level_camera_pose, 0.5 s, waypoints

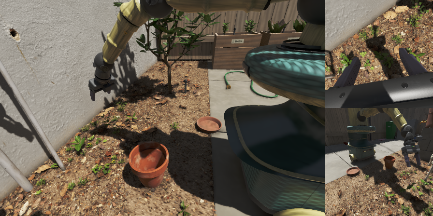R -338 312 696, -43 82 39, 63 -4 78, 81. Camera 586, -3 51 86, 100 6 0
R416578424457582539563496578081

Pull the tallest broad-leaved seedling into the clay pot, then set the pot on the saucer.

R416609424457582539563496578081
